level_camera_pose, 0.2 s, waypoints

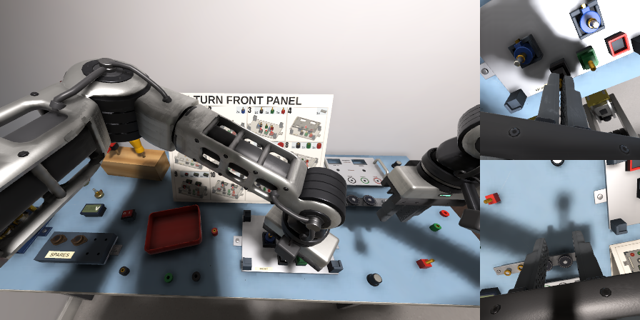R 311 341 178, 0 100 0, -100 0 3, 30. L 98 408 130, -1 100 1, 75 1 -66, 4. Base. Head 0 46. Camera 473, 0 72 70, 100 0 0
R578585295500600500400500503030 L525602282499600501575501434004 B500500500 E500500

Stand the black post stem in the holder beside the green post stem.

L524603282499600501575501434000
